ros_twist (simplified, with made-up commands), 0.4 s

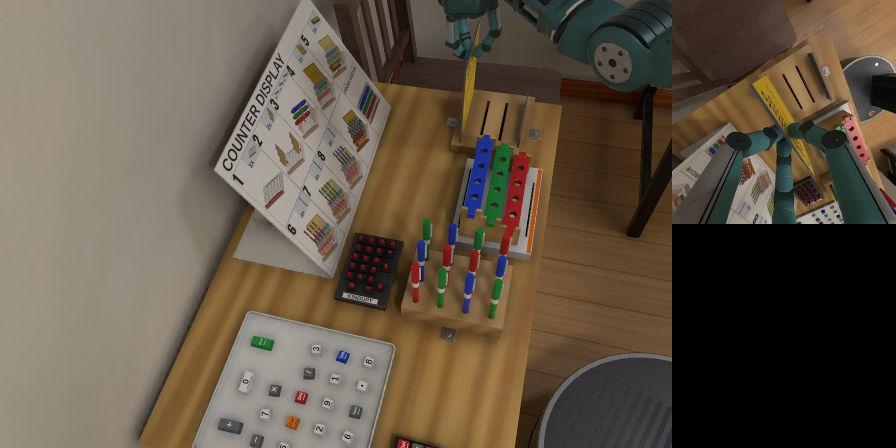R 645 -223 192, -8 -3 -100, -75 66 5, 4, tips 0 -8 153, 12 7 153, -8 4 154. Base. Camera 261 578 936, 40 -41 -82, -81 -58 -11

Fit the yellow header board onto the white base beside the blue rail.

twist: {linear: {x: 0.000, y: 0.000, z: 0.027}, angular: {x: -0.02, y: -0.01, z: 0.00}}
gripper: {position: 0.022}
thumb: {thumb_x: 0.000, thumb_y: 0.052, thumb_z: -0.037}
index: {index_x: -0.071, index_y: -0.042, index_z: -0.054}
middle: {middle_x: 0.064, middle_y: -0.038, middle_z: -0.058}
cmd_vel: {linear: {x: 0.000, y: 0.000}, angular: {z: 0.000}}
